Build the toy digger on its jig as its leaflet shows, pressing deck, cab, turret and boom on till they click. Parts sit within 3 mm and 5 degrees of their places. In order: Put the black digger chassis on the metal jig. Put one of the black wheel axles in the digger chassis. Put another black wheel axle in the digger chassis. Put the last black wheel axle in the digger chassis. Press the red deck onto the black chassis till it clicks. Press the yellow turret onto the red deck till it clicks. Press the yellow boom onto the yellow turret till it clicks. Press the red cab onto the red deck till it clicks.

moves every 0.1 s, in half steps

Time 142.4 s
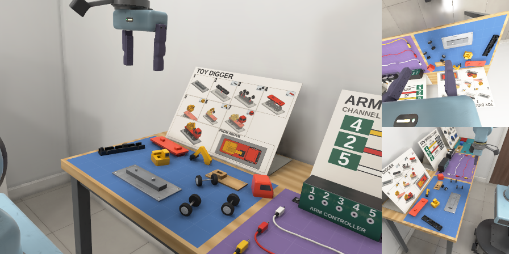C518 R471516388500600500423500563072e440434321

R500500500500500500472
R496508509
R490522525502502499500
R484542548503506497500
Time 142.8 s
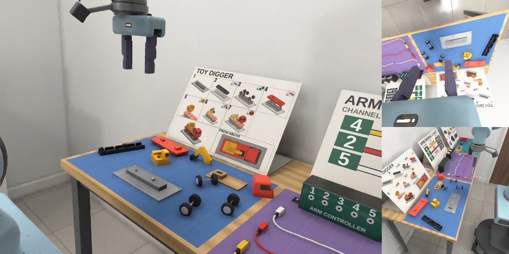C518 R470520392500600501424500564046e441434323

R479558566503508497500
R474568580503508497500
R472572587505508495500
R472572587507510494500
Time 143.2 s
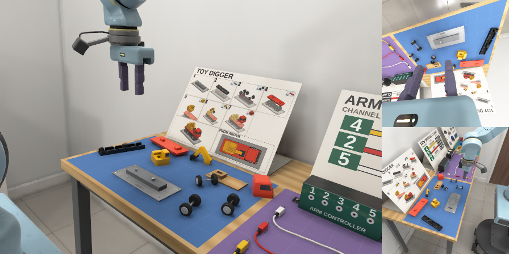C518 R465534409504600503428501569044e447437339

R470574585507510496500
R470576587505510496500
R470576587505508495500
R472574587505508495500
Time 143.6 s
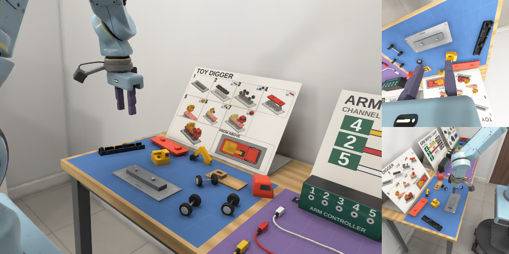C518 R458551428507600506433500574044e449446360

R472572587505510495500
R474574586507510494500
R472574587507510494500
R472574587505508495500
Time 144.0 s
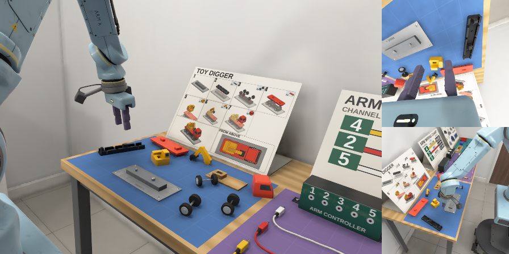C518 R452566446511599509438500579044e445459380

R472574587505508495500
R475572584505510495500
R474568580505510495500
R479556566505506495500
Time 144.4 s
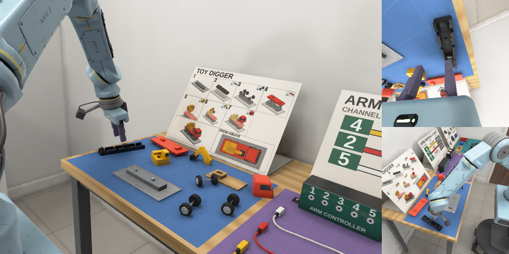C518 R446582464516598511443500582044e438476396

R486538545503504497500
R495520526
R499508513
hold
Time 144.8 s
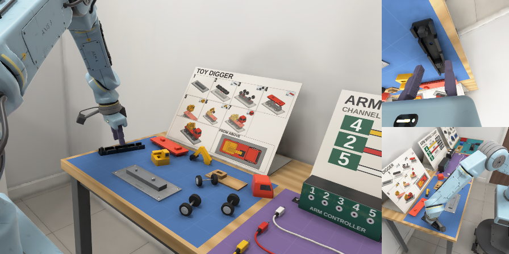C518 R444586469517598511445500583044e436483401

R500498500
hold
R499500498501500498500
R499500496
R501514498501500498500
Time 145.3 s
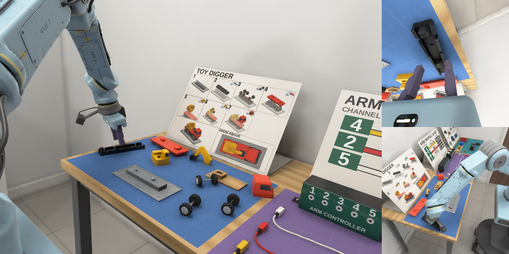C518 R444586468518598512445500583044e435483400

R507532502
R509540504
R509532502
R506518498
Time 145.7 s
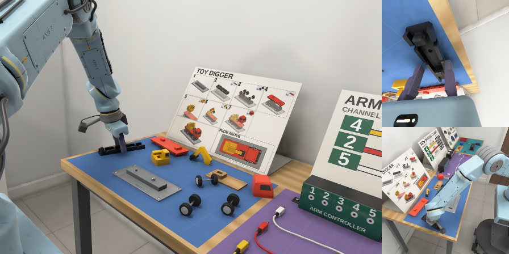C518 R446593468518598512445500583044e435487403

hold
hold
R500500500500500500460
R500500500500500500460
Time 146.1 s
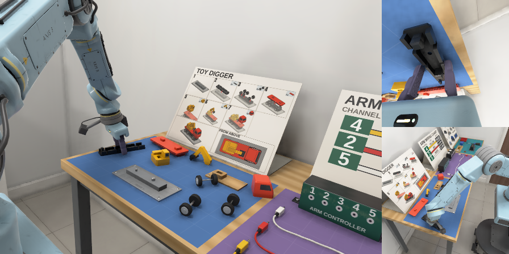C518 R446593468518598512445500583041e435488403

R500500500500500500460
hold
hold
R501486502
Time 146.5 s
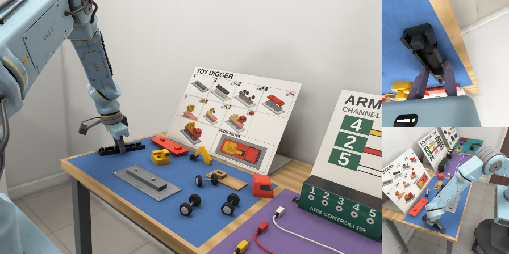C518 R446594468518598512445500583031e435488403

R499466502
R500454500
R499454498
R500468500
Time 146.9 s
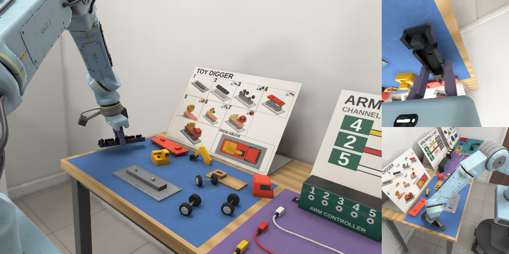C518 R446585468518598512445500583031e435483400

hold
hold
hold
R501498498500502500500
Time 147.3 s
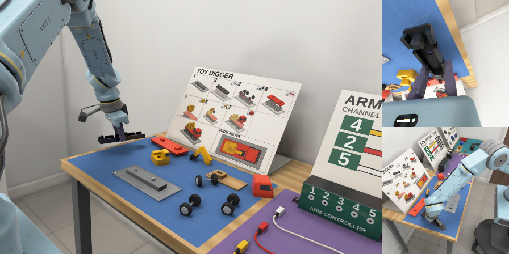C518 R446584468518598512445500583031e435482400

R509492487500510500500
R518486474500522500500
R527488455500538500500
R537496440500550500500
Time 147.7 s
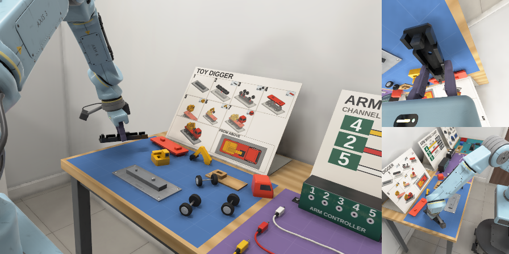C518 R450582463520598509459500591031e434478397

R543502430500558500500
R546504425500562500500
R544504426498562501500
R546504425498562501500e509484487
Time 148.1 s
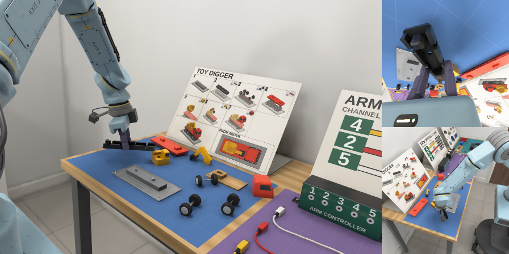C518 R459582447522598500503500600031e434473394

R546506425500562500500e513484488
R546506427500562500500
R543506430500558500500
R538504435500552500500
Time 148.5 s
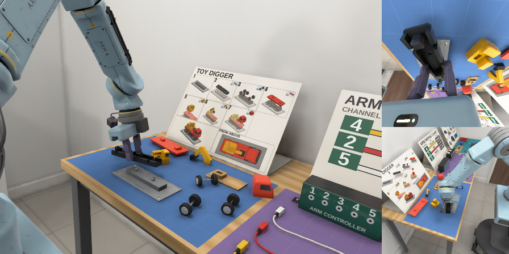C518 R469584432519598490547499588031e437470392

R528502451500540500500
R518502468498528501500
R510502485498514499500
hold
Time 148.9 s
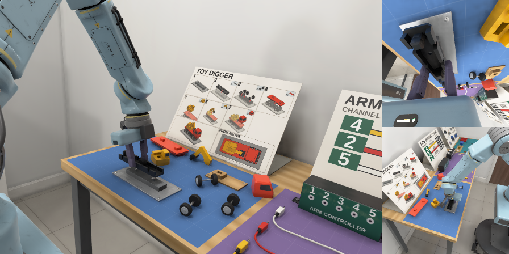C518 R474584424517597486565500576031e438469391

R500500500500500500500
hold
R502500499
R508500492
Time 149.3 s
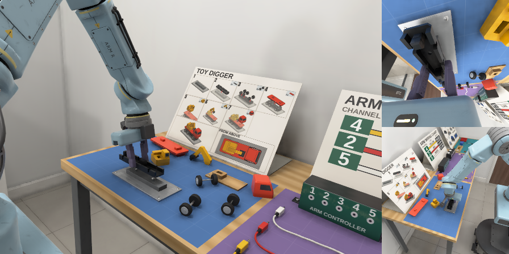C518 R474584424517597486566500576031e438470391

R515500486
R518498483
R518500483
R511508489
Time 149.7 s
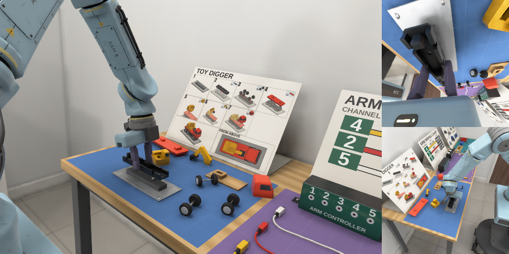C518 R477584421517598486566500576031e441468390

R503516497500502500500
R500518500
R500516500
R500516500
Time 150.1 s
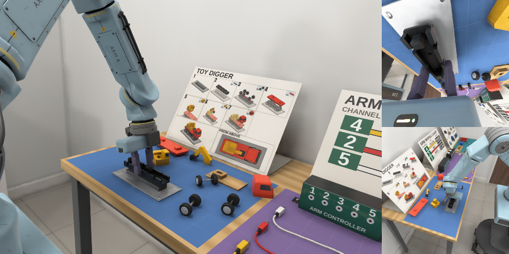C518 R478588420517598485566500575031e442471392

R500516500
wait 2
R500502500500500500514
R500502500500500500508
hold
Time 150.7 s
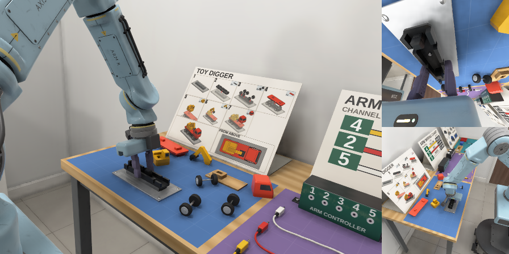C518 R478589420517597485566500575031e442472393

hold
hold
hold
hold
R501500502
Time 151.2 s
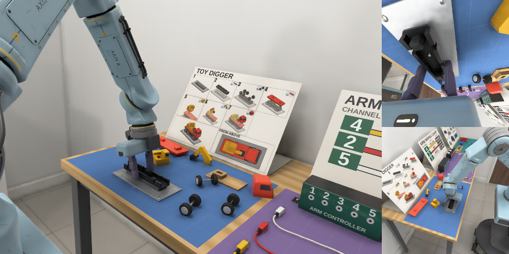C518 R478590420517598485566500575039e442472393

R503496503
R500482506
R500464506502500501500
R512454497505496505500
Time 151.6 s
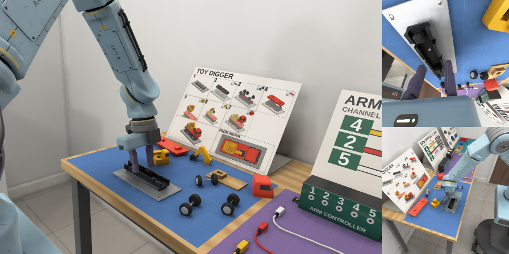C518 R478585421516598487566500575039e442470391

R535456484507494509500
R565470472510492514500
R584488464514488519527e594480457
R594498457516486520500e599492460
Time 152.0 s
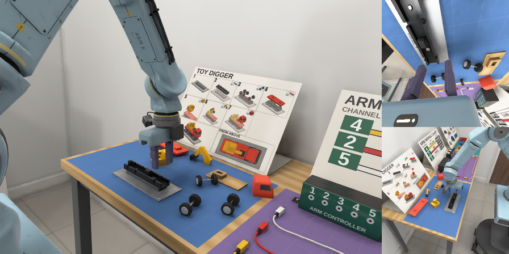C518 R493579415505600496560500580041e456463382

R594502457517486522500e599500460
R596504457517486522500e600508462
R596506457515486523500e601516460
R592506458515486523500e605522452
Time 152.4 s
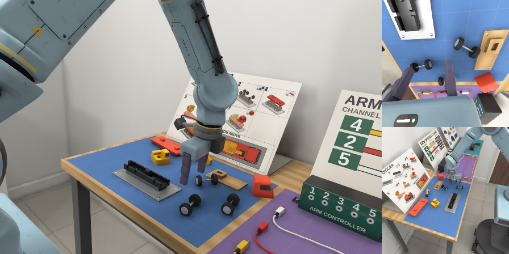C518 R513580406489599507552500586066e477464374

R594508455515486523500
R588508459513488523500
R577510464510488520500
R558516471508492514500
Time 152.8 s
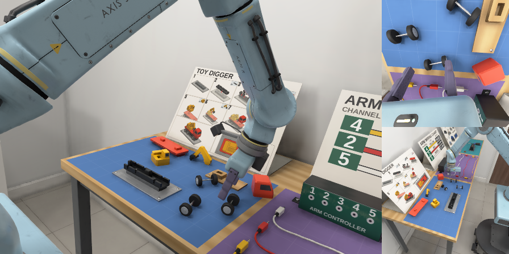C518 R532582398472595513543500590066e498472363

R534518482505496509500
R515510494
R506504498501498502500
R500500500
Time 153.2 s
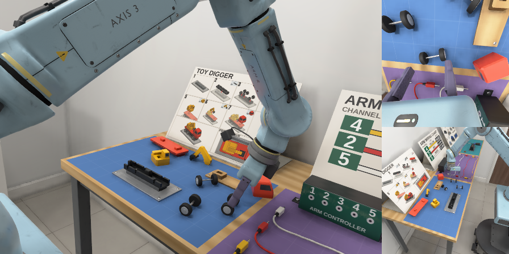C518 R535584396468594514542500591066e504476361

hold
hold
R499498502499500498500
R497502505
R491522507501498498500
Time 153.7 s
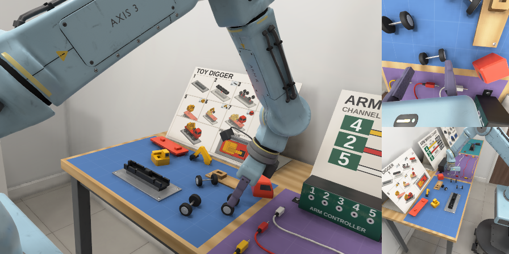C518 R534584397469594514542500591066e503476362

R485544506
R485544504500500500500
R488532501
R494516500
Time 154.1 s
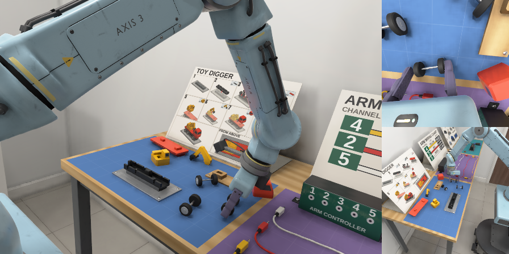C518 R531592398470594514541499591066e505480364

hold
hold
R502498499500500500460
R502498499500500500460
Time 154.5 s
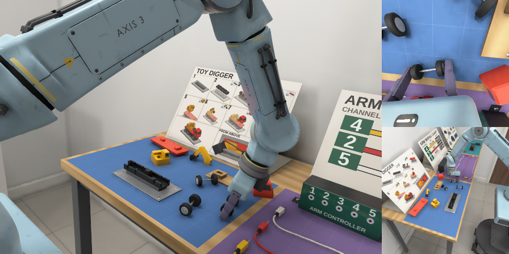C518 R531593398470594514541499591064e505480364

R500500500500500500460
R500500500500500500460
R500500500500500500490
R500500500500500500490
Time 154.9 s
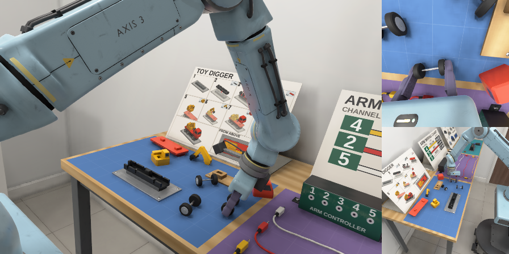C518 R531593398470594514541499591053e505480364

R500498500500500500490
R500480500
R500460500
R500452500
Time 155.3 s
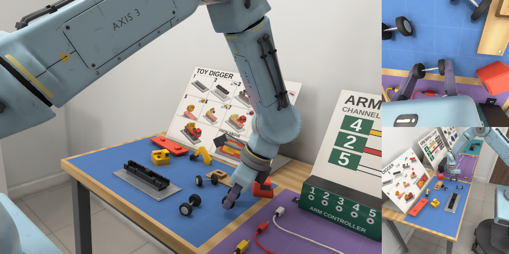C518 R531587398470594514541499591053e504477363

R500460500
R500476500
hold
hold
hold
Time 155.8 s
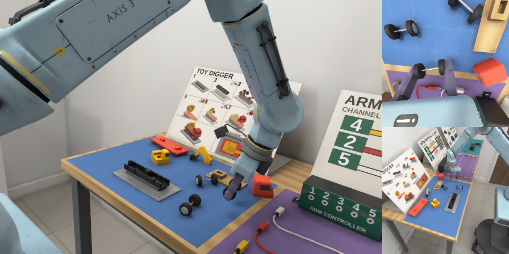C518 R531583398470594514541500591053e501474362

R479498508499504496500
R457498518495510491500
R429494530491514484500
R410494535488518480500
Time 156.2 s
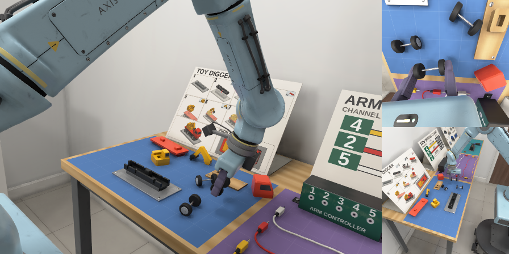C518 R525582400475596514546499589053e493469366

R400492538488520478500
R399494540486520481500
R401496540486520481500e393480548
R410500535487518483500e407488538
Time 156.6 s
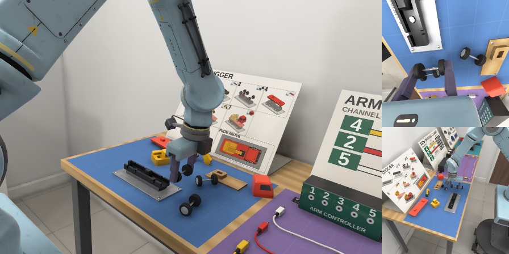C518 R501581409493600506559500580053e471463376

R434506524490514486500e429500530
R455512517492510492500e451508526
R479510508e474506518
R492504502e491502507
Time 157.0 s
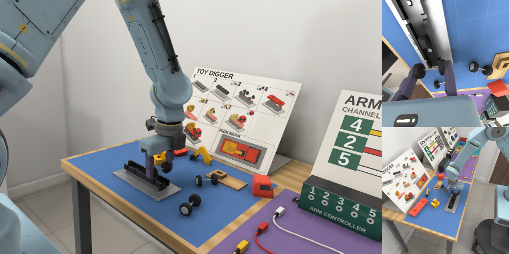C518 R490583413500600500566500575053e459464382

hold
hold
R501510502
R501522502
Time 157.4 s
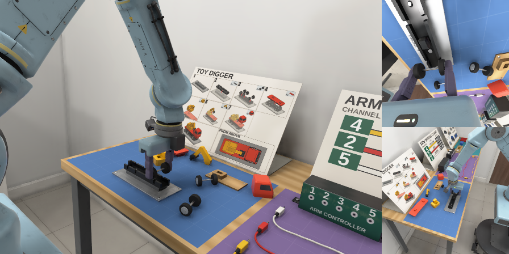C518 R490584413500600500566500576053e459464382

R500528500
R500526500
R500524500
R500520500
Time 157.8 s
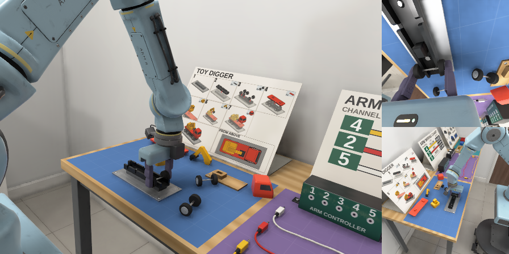C518 R490590413500600500565500576053e462468385

R500512500
R500504500
hold
hold
R500504500502500499515
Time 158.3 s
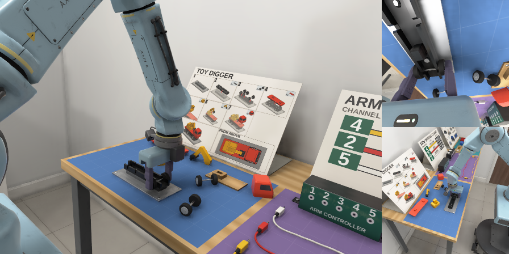C518 R490591413500600500565500576053e462469386

R500504500502500499509
hold
hold
hold
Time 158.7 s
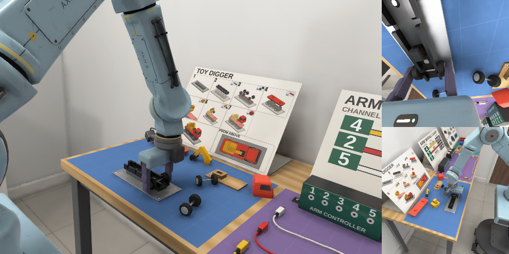C518 R490591413500600501565499576062e463469385

R503500503
R503490503
R502472501
R503458497501500502500
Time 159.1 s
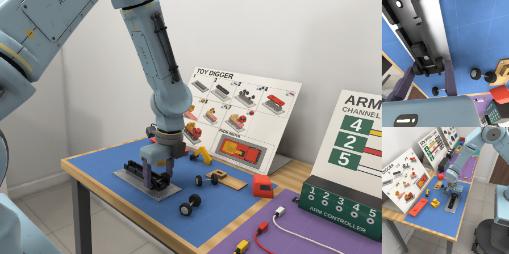C518 R490587414500600501565499576062e462467384

R512452490504498505500
R525460479510492512500
R541476460516488520500e573480442
R554492448520486528504e592494441
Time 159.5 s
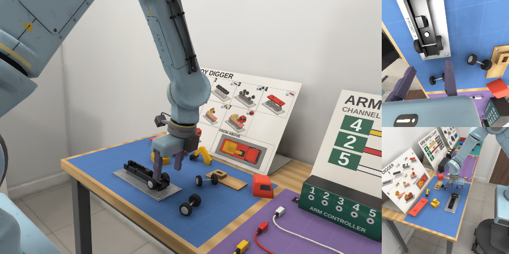C518 R497580407488599509561500580062e469461374

R557502445523484531500e594510449
R557506445524484533500e592522456
R555510445522484533500
R547512454518484528500
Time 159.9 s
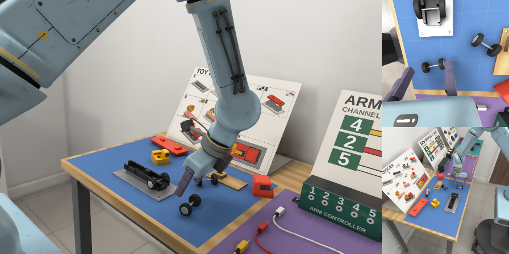C518 R509581396464591522551500586066e489465364

R534516466512490520500
R517518481505494511500
R506512492
R501504498501500502500
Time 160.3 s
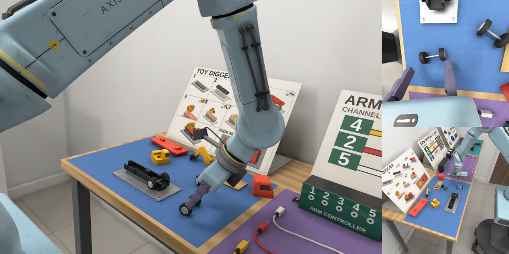C518 R513584392456587523547500588066e499470360

hold
R500500500500500500500
hold
R501498502
R499502504
R493514506
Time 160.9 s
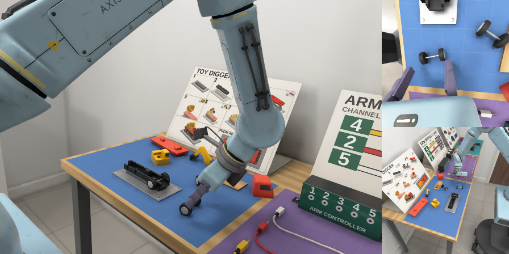C518 R513584393456587524547500588066e499470360

R486528508
R482534509
R481534507
R487524504
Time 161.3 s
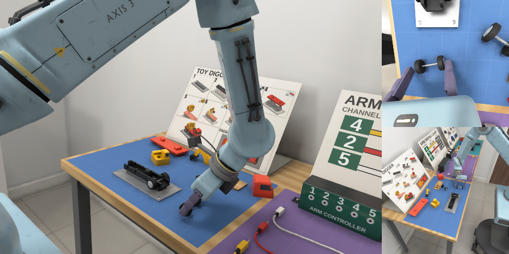C518 R510591394456587524547500588066e501474363

R492514500
R496506501
hold
R500500500
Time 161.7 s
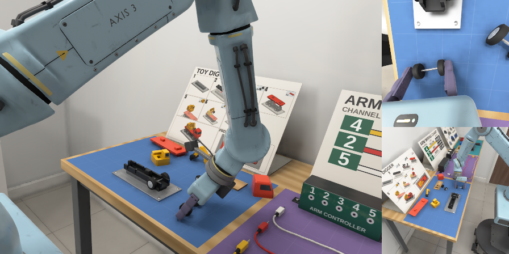C518 R508593395456587524547500588066e502475363

R500500500502500499460
R500500500502500499460
R500500500500500500460
R500500500500500500460
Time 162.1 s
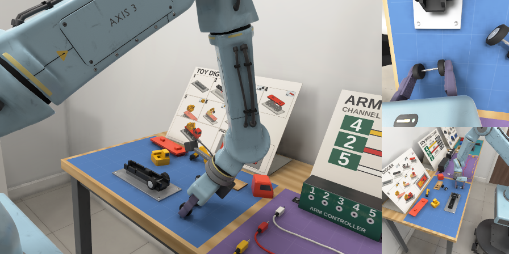C518 R508593395456586524547499588054e502475363

R500500500500500500490
R500500500500500500490
R500492500500500500490
R500474500
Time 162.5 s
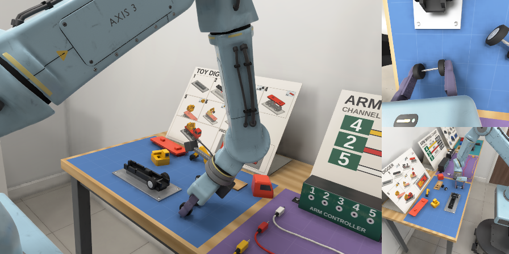C518 R508592395456586524547499588053e502475363

R500458500
R500454500
R500462500
R500480500
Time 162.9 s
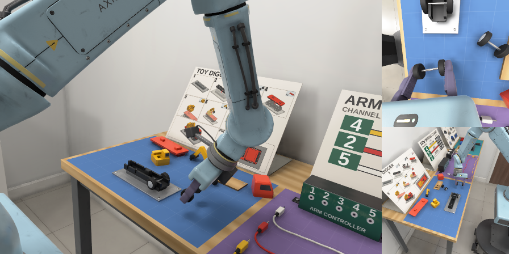C518 R508583395456587524547499588053e497469360

R500494500
hold
hold
R489498511496502495500
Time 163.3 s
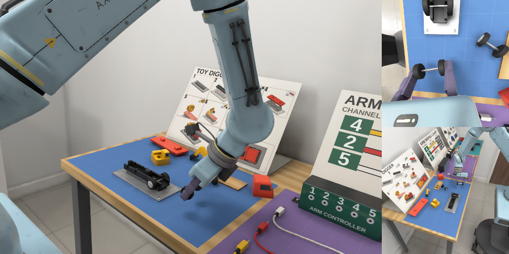C518 R508582395456586524547499588053e497468360

R474496526493506489500
R456494543489508482500
R446492552487510477500
R438488561484512473500
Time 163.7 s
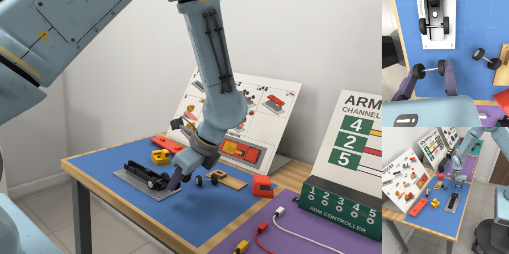C518 R500581403468593520552499585053e484464367

R435488564482514474500e399480549
R433490566482514474500e406488543
R435492566482514474500e406496543
R438498561483514476500e403508548
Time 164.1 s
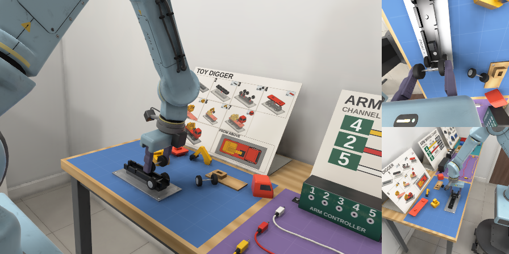C518 R486579416488599510560499580053e463461377

R443508555484512480500
R463518537488508487500
R480524518494504493500
R493518506497502497500
